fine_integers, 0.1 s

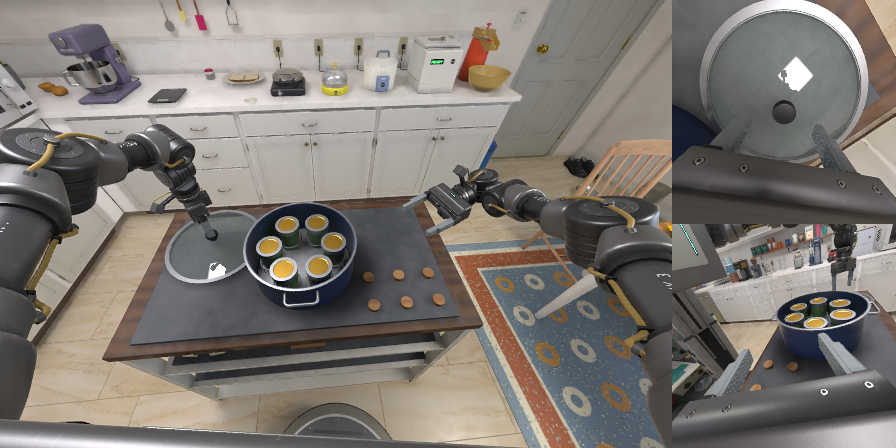R 590 -196 218, -44 87 -21, 89 45 0, 92. L 639 440 111, 0 0 -100, 78 63 0, 83. Camera 129 3 686, 68 3 -73, 4 -100 0
59048,-19582,21831,-9690,-15814,-7869,9158,63893,44008,11148,-13514,-28352,-59,8269

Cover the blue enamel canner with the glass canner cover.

59062,-19560,21828,-9692,-15813,-7866,9158,63912,44010,10325,-13529,-28351,-72,5468
